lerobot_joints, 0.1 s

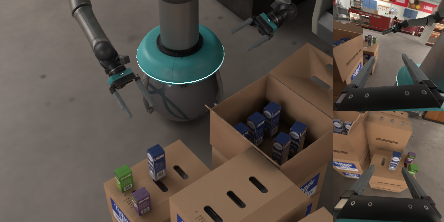R joints -37 38 15 102 68 -15 145, 344 -393 530, 85 4 -53, 10 -99 8, 80. L joints 3 42 -35 75 -44 72 -104, 274 92 541, 1 -99 -12, -96 -5 29, 80. Torso joints 9. Camera 1498 -984 1843, -60 36 -72, 55 83 -5
{"right_j1.pos": -37.4, "right_j2.pos": 37.5, "right_j3.pos": 15.5, "right_j4.pos": 101.9, "right_j5.pos": 67.8, "right_j6.pos": -15.1, "right_j7.pos": 145.2, "right_grip.pos": 100, "left_j1.pos": 3.3, "left_j2.pos": 42.1, "left_j3.pos": -35.4, "left_j4.pos": 75.1, "left_j5.pos": -44.3, "left_j6.pos": 71.8, "left_j7.pos": -103.8, "left_grip.pos": 100, "t1.pos": 9.4}

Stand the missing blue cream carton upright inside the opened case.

{"right_j1.pos": -24.0, "right_j2.pos": 35.3, "right_j3.pos": 17.4, "right_j4.pos": 96.6, "right_j5.pos": 57.3, "right_j6.pos": -32.5, "right_j7.pos": 154.7, "right_grip.pos": 100, "left_j1.pos": 3.4, "left_j2.pos": 42.1, "left_j3.pos": -35.4, "left_j4.pos": 75.0, "left_j5.pos": -44.3, "left_j6.pos": 71.8, "left_j7.pos": -103.9, "left_grip.pos": 100, "t1.pos": 9.5}
